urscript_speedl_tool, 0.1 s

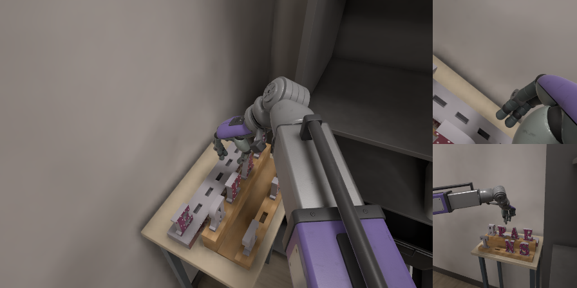R 2 490 433, 0 100 0, -87 0 49, 31, tips 15 24 122, 23 71 123, 6 70 123, -9 31 78, -18 32 70. Base. Camera 673, -5 71 70, 100 7 0

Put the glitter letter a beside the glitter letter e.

speedl(in_tool([-0.159, -0.064, -0.006, 0.00, 0.00, 0.00]), a=5)
rq_move(170)
set_thumb([0.000, 0.000, 0.000])
set_index([0.000, 0.000, 0.000])
set_middle([0.000, 0.000, 0.000])
set_ring([0.000, 0.000, 0.000])
set_little([0.000, 0.000, 0.000])
set_base([0.000, 0.000, 0.00])
